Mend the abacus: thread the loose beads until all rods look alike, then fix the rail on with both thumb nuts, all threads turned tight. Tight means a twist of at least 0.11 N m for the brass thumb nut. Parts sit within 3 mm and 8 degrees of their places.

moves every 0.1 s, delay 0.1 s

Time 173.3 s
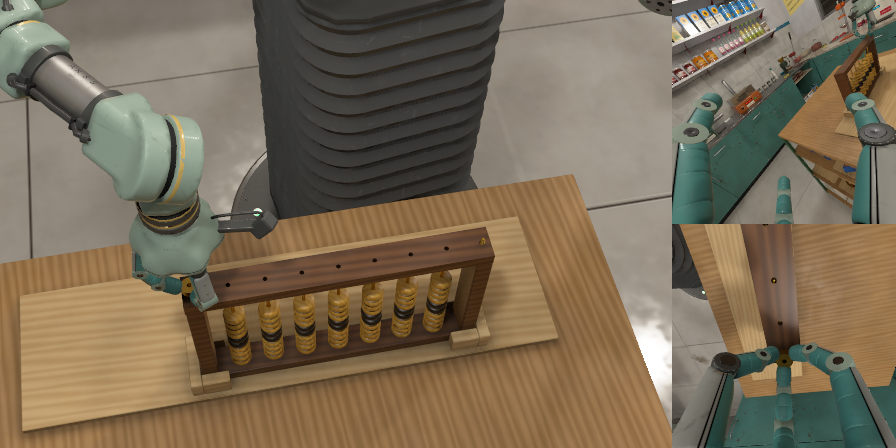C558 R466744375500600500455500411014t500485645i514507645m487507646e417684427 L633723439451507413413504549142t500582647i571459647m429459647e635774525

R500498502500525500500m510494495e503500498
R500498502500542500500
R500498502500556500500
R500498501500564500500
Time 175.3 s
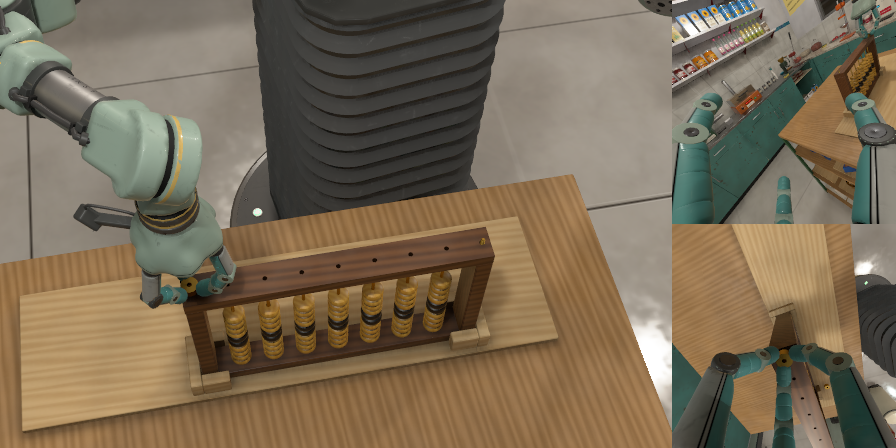C558 R466744375500600500571500571014t500485645i514507646m487507646e416693425 L633723439451507413413504549142t500582647i571459647m429459647e635774525

R501497502500568500500
R500497502500568500500
R500497502500567500500
R500497502500559500500
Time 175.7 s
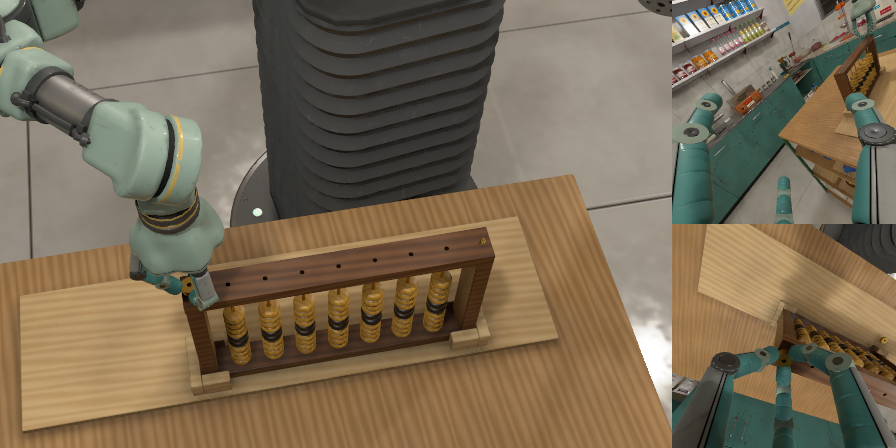C558 R466744375500600500600500500014t500485645i514507645m487507646e417696425 L633723439451507413413504549142t500582647i571459647m429459647e635774525

R500497501500548500500
R501497501500530500500
hold
hold
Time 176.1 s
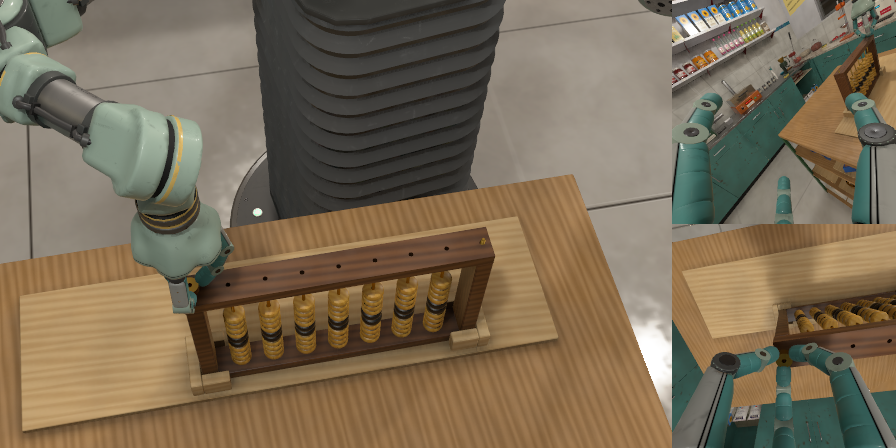C558 R466744375500600500587500451014t500485645i514507645m487507646e417698424 L633723439451507413413504549142t500582647i571459647m429459647e635774525

R500497502
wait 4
R501496502
R501495502
hold
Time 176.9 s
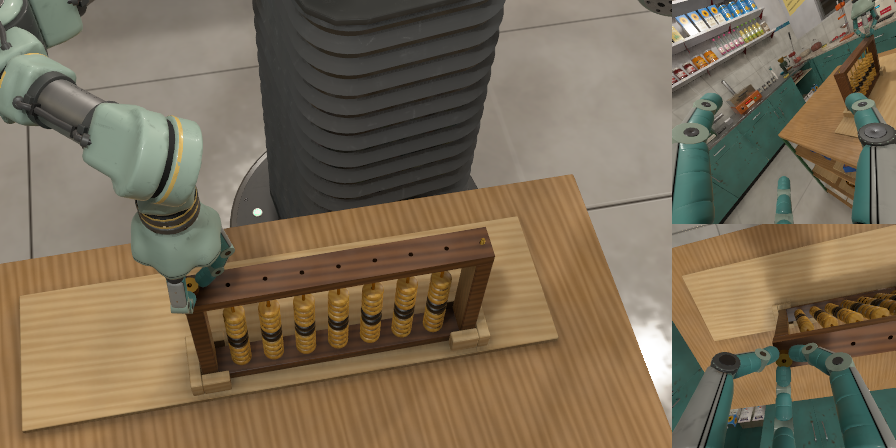C558 R466744375500600500586500449014t500485645i514507645m487507646e417698424 L633723439451507413413504549142t500582647i571459647m429459647e635774525

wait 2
Rt500505498i492498497m508496496
Rt500502500i497499499m503498499
Rt500499500i501500500m499500500
Rt500498500i502501500m498501500
